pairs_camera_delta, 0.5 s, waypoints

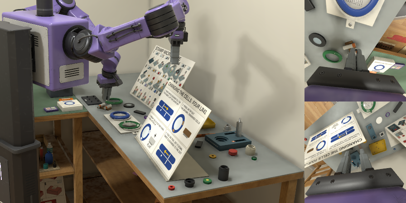R 88 -164 1802, -4 95 31, -6 -31 95, 28. L -224 -19 2180, -16 84 52, -88 11 -46, 7. Base. Camera 742, 4 -95 -31

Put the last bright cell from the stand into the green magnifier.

R: position x=+0 y=+0 z=+0 rotation rx=+0.0 ry=+0.0 rz=+0.1 | L: position x=+88 y=+48 z=-130 rotation rx=-0.2 ry=+0.6 rz=-0.3 grip=-1 | base forward=+0 left=+0 turn_left=+0.0
